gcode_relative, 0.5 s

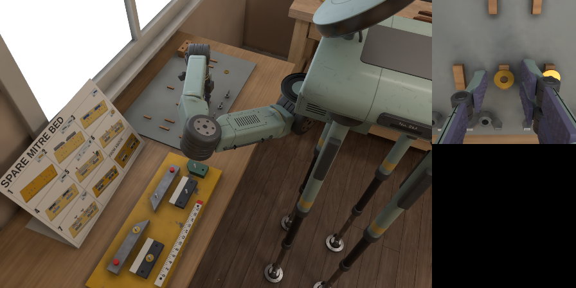R 582 -39 33, 0 0 -100, -2 -100 0, 36. Base. Camera 160 802 1007, 24 -57 -79, -92 -40 1

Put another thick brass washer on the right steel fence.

G91 G1 X0.0 Y0.0 Z0.0 A0.0 B0.0 C0.0 S0.4
